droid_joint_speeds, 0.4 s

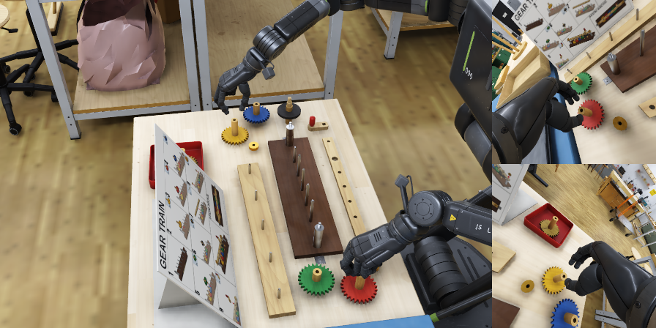R joints 84 42 -94 77 59 -52 47, 632 -253 115, 0 0 -100, 100 0 0, 29, tips 15 25 124, 24 69 125, 6 69 125, -10 40 66, -22 39 59. L joints 74 78 -94 125 40 -54 64, 414 317 94, 0 0 -100, -100 0 0, 29, tips 15 -25 124, 24 -68 126, 6 -69 125, -10 -40 66, -21 -39 60. Torso joints 303. Base. Camera 739 968 1084, -8 -71 -70, -99 13 -2

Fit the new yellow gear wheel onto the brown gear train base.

[-0.06, -0.01, 0.00, -0.05, -0.03, 0.06, -0.01, 0.70, 0.000, 0.000, 0.000, 0.000, 0.000, 0.000, 0.000, 0.000, 0.000, 0.000, 0.000, 0.000, 0.000, 0.000, 0.000, 0.00, 0.00, 0.00, 0.00, 0.00, 0.00, 0.00, 0.70, 0.000, 0.000, 0.000, 0.000, 0.000, 0.000, 0.000, 0.000, 0.000, 0.000, 0.000, 0.000, 0.000, 0.000, 0.000, 0.000, 0.000, 0.000, 0.000]
